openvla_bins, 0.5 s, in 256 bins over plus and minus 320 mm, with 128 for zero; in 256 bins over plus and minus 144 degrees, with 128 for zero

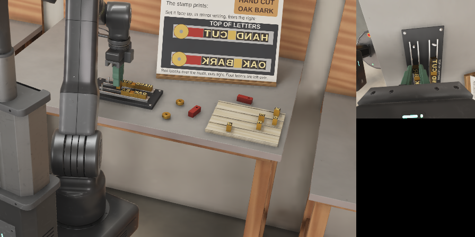R -191 -121 1893, -7 85 52, 27 -48 83, 17. Camera 1800, 7 -85 -52

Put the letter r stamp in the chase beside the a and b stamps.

128 132 131 128 128 128 26
